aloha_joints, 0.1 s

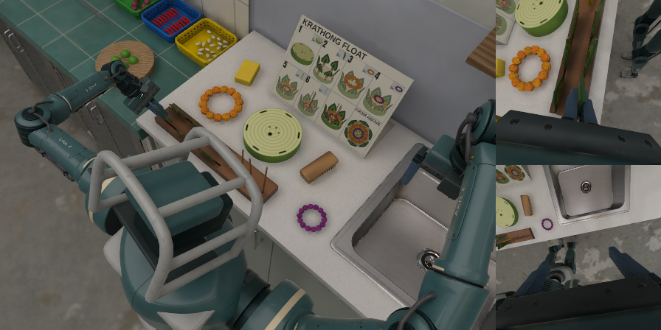R joints -12 146 39 72 -37 115 -159, 371 -305 1456, 0 0 -100, 0 -100 0, 110. L joints 103 98 -118 87 -54 67 60, 368 505 1002, 28 -51 -81, -94 3 -34, 6. Torso joints 491. Base. Camera -86 -271 2109, 38 34 -86, 66 -75 0
[1.793, 1.706, -2.059, 1.514, -0.942, 1.166, 1.043, 0.05, -0.208, 2.556, 0.683, 1.255, -0.653, 2.010, -2.771, 1.00, 0.491, 0.000, 0.000, 0.000]

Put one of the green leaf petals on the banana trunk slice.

[1.815, 1.731, -1.949, 1.545, -0.980, 1.280, 1.106, 0.00, -0.209, 2.556, 0.683, 1.254, -0.653, 2.010, -2.771, 1.00, 0.491, 0.000, 0.000, 0.000]
